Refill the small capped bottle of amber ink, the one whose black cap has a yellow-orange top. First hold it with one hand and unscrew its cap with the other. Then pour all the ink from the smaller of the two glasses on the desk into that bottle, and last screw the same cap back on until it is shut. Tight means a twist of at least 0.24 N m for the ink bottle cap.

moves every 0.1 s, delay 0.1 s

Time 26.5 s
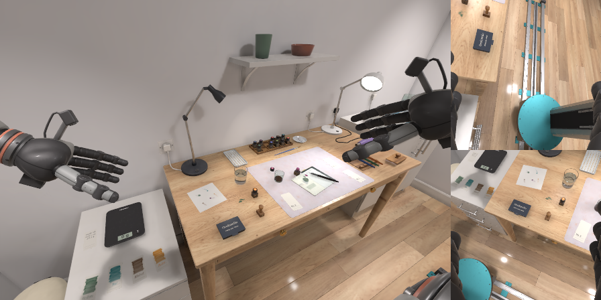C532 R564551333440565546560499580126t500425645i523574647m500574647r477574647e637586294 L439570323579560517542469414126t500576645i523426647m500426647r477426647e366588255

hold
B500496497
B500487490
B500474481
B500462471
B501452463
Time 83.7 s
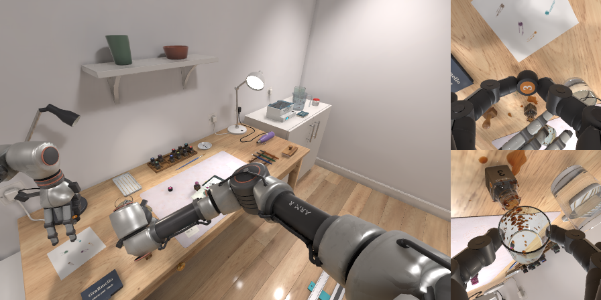C532 R418653368475573564409459511039t500470645i523578645m500527646r477577645e515589338 L377631348500600500476500597015t500519644i523422645m500486645r477422645e372579265

R500500499503499500500
R500500499502499500500
R500499499502499499500e498496500
R500499499503499499500 Lm500530484
R499500499503499500500
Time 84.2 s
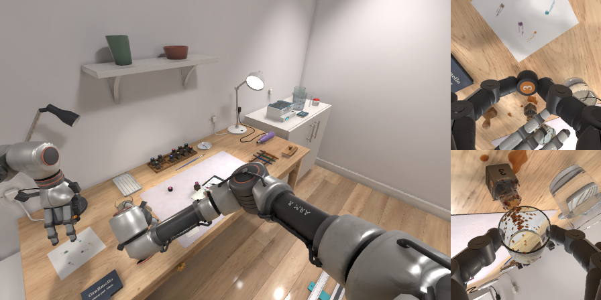C532 R418653368474570567409460507039t500470645i523578645m500527646r477577645e515589338 L377631348500600500476500597015t500519644i523422645m500486645r477422645e372580265

R499501499502498500500
R500500499503498499500
R500500499504498499500
R499499498504498499500
R500499498505498499500
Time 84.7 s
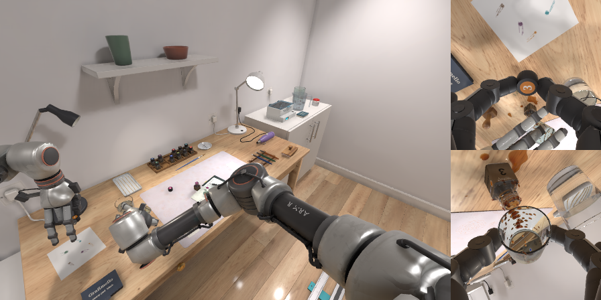C532 R418653367473566570408461501039t500470645i523578645m500527646r477577645e514589338 L377631348500600500476500597015t500519644i523422645m500486645r477422645e372580265

R500500498506497499500
R499501497507496500500
R499500497507497500500
R500500498507497499500
R500500498506497499500
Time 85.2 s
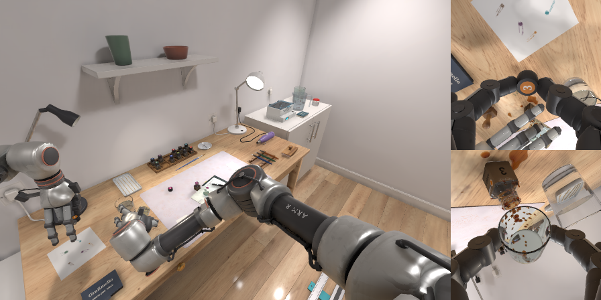C532 R418653366469557576408462491039t500470645i523578645m500527646r477577645e514590337 L377631348500600500476500597015t500519644i523422645m500486645r477422645e372580265

R500501499504498500500
R500500500502499500500
hold
hold
hold
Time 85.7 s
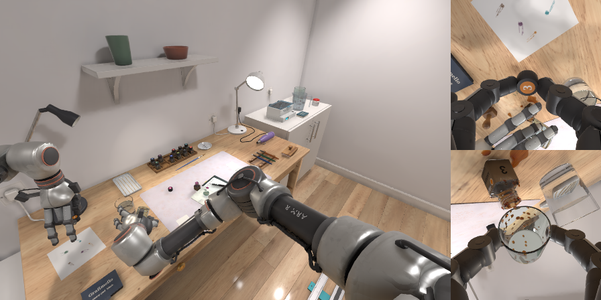C532 R418653366468554578408463487039t500470645i523578645m500527646r477577645e514591337 L377631348500600500476500597015t500519644i523422645m500486645r477422645e372580265

hold
hold
hold
hold
R501500500497502501500
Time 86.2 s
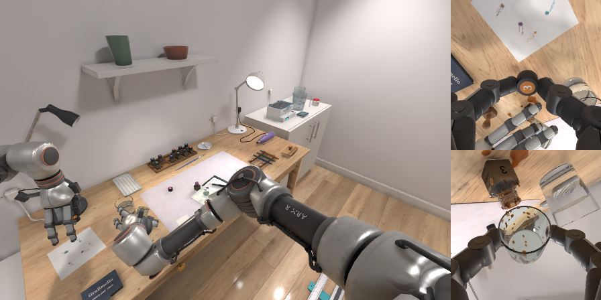C532 R418653366468554578408463487039t500470645i523578645m500527646r477577645e514591337 L377631348500600500476500597015t500519644i523422645m500486645r477422645e372580265

R501499502492504502500
R501498504486507503500e502493504 Lm500529485
R501497505480509504500
R502497506477511504500
R503497507476512505500
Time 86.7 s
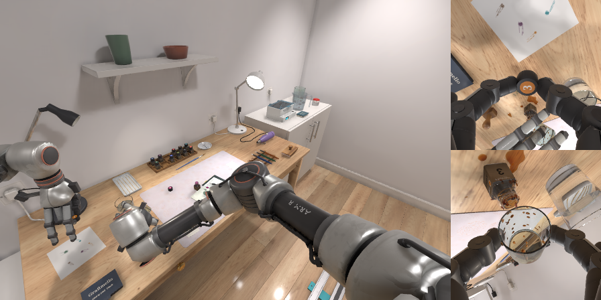C532 R418652367473570566410458508039t500470645i523578645m500527646r477577645e515588338 L377631348500600500476500597015t500519644i523422645m500486645r477422645e372579265

R505495508476512508500
R508494511475513510500
R510493513474513513500
R512492513474514515500e526500509
R513492514474514515500e527500508
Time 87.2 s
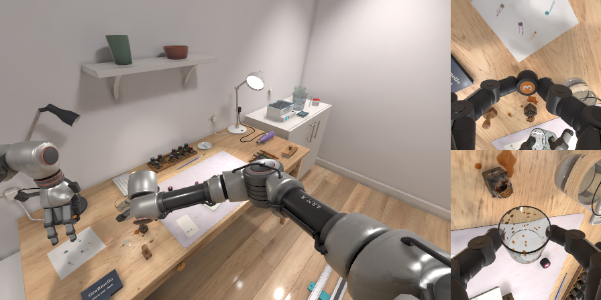C532 R422650372470590533425457550039t500470645i523578645m500527646r477577645e523588342 L377631348500600500476500597015t500519644i523422645m500486645r477422645e372579265

R513493514475514515500
R513494514477516516500
R513494515480519517500
R513496515486523517500
R512497515491526517500
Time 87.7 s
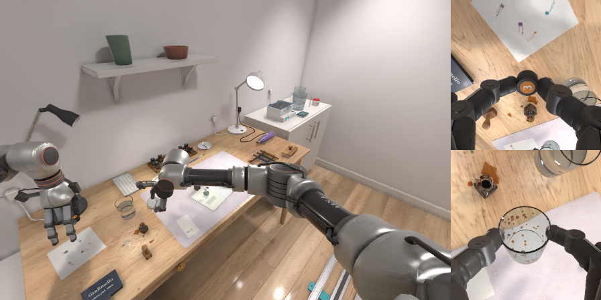C532 R429646380449585508460468586039t500470645i523578645m500527646r477577645e537592344 L377631348500600500476500597015t500519644i523422645m500486645r477422645e372580265

R511498514496528516500
R509499514499530515500
R508500514499530514500
R508500514499530514500e508533482
R508500514500531514500e501534479
